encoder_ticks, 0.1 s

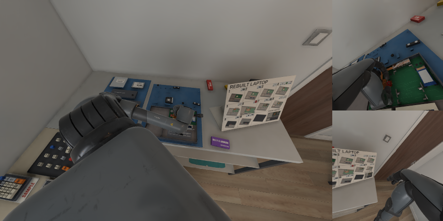R joints 59 74 -26 98 -108 87 -149, 582 -242 430, 0 0 -100, 100 0 0, 96, tips 17 -13 122, 29 106 123, 6 107 125, -18 107 121. L joints 7 56 -52 120 4 -95 117, 435 287 30, 1 2 -100, -54 -84 -2, 8, tips 17 -29 107, 25 -63 109, 6 -44 74, -13 -40 66. Torso joints 737. Base. Head 48 55. Camera 99 53 662, 39 43 -82, 74 -68 0
2718,2895,1750,3165,824,3043,358,96,17,-13,122,29,106,123,6,107,125,-18,107,121,2130,2684,1458,3418,2088,971,3377,8,17,-29,107,25,-63,109,6,-44,74,-13,-40,66,737,0,0,2048,2588,2670

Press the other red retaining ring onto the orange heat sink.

2718,2895,1750,3165,824,3043,358,96,17,-13,122,29,106,124,6,107,125,-18,107,121,2130,2688,1463,3421,2091,973,3376,8,17,-29,107,25,-63,109,6,-43,75,-13,-41,66,737,0,0,2048,2588,2670
